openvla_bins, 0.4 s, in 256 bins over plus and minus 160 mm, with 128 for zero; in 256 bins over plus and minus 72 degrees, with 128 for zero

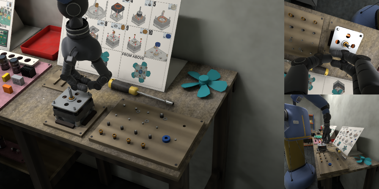R -154 -19 1165, 7 79 61, -96 -12 26, 0, tips 0 -9 157, 15 7 159, -15 7 159. Camera 766, -7 -78 -62

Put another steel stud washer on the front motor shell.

128 128 128 128 128 128 19 128 123 129 128 134 129 128 133 128
